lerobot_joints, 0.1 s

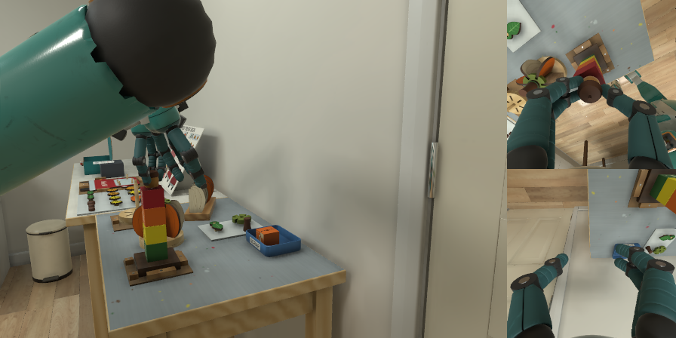R joints 142 83 -78 125 99 -96 -2, 464 -213 245, 40 -11 -91, 28 96 1, 69, tips 0 -44 145, 12 43 146, -12 43 147. L joints 138 41 -76 83 -69 98 -67, 494 -13 211, 0 0 -100, -78 -63 0, 22, tips 0 20 144, 12 -19 145, -12 -20 146. Torso joints 360. Base. Camera 130 -718 361, 68 71 -18, 72 -69 -2
{"right_j1.pos": 142.1, "right_j2.pos": 83.2, "right_j3.pos": -77.8, "right_j4.pos": 124.6, "right_j5.pos": 99.5, "right_j6.pos": -96.3, "right_j7.pos": -1.6, "right_grip.pos": 55, "right_thumb_x.pos": 0.0, "right_thumb_y.pos": -43.6, "right_thumb_z.pos": 145.4, "right_index_x.pos": 11.5, "right_index_y.pos": 42.6, "right_index_z.pos": 146.5, "right_middle_x.pos": -11.5, "right_middle_y.pos": 42.6, "right_middle_z.pos": 146.8, "left_j1.pos": 137.6, "left_j2.pos": 40.6, "left_j3.pos": -76.3, "left_j4.pos": 83.0, "left_j5.pos": -68.7, "left_j6.pos": 98.4, "left_j7.pos": -66.7, "left_grip.pos": 18, "left_thumb_x.pos": 0.0, "left_thumb_y.pos": 19.8, "left_thumb_z.pos": 144.4, "left_index_x.pos": 11.5, "left_index_y.pos": -19.3, "left_index_z.pos": 145.4, "left_middle_x.pos": -11.5, "left_middle_y.pos": -19.6, "left_middle_z.pos": 145.7, "t1.pos": 360.3, "forward.pos": 0.0, "left.pos": 0.0, "turn_left.pos": 0.0}

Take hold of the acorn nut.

{"right_j1.pos": 142.3, "right_j2.pos": 83.2, "right_j3.pos": -77.7, "right_j4.pos": 124.5, "right_j5.pos": 99.7, "right_j6.pos": -96.5, "right_j7.pos": -1.6, "right_grip.pos": 55, "right_thumb_x.pos": 0.0, "right_thumb_y.pos": -43.4, "right_thumb_z.pos": 145.4, "right_index_x.pos": 11.5, "right_index_y.pos": 42.3, "right_index_z.pos": 146.4, "right_middle_x.pos": -11.5, "right_middle_y.pos": 42.5, "right_middle_z.pos": 146.8, "left_j1.pos": 136.2, "left_j2.pos": 40.4, "left_j3.pos": -73.6, "left_j4.pos": 83.0, "left_j5.pos": -70.2, "left_j6.pos": 100.3, "left_j7.pos": -95.7, "left_grip.pos": 6, "left_thumb_x.pos": 0.0, "left_thumb_y.pos": 5.2, "left_thumb_z.pos": 138.6, "left_index_x.pos": 11.5, "left_index_y.pos": -8.1, "left_index_z.pos": 141.8, "left_middle_x.pos": -11.5, "left_middle_y.pos": -7.3, "left_middle_z.pos": 141.8, "t1.pos": 359.0, "forward.pos": 0.1, "left.pos": 0.0, "turn_left.pos": 0.0}
